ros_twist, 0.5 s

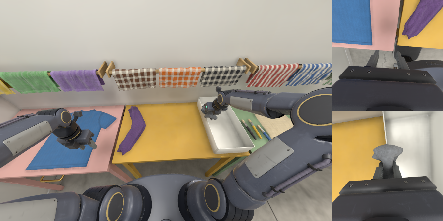R 502 -306 148, 41 -1 -91, -3 -100 0, 23. L 290 360 172, -1 1 -100, 0 -100 -1, 48. Base. Head -3 49. Camera 50 -4 691, 66 -3 -75, -5 -100 0

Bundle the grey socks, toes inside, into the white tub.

right_twist: {linear: {x: 0.062, y: -0.131, z: -0.013}, angular: {x: -0.01, y: 0.01, z: 0.02}}
right_gripper: {position: 0.020}
left_twist: {linear: {x: 0.000, y: -0.001, z: 0.000}, angular: {x: 0.00, y: 0.00, z: 0.00}}
left_gripper: {position: 0.048}
cmd_vel: {linear: {x: 0.000, y: 0.000}, angular: {z: 0.000}}
head: {pan: 0.00, tilt: 0.00}
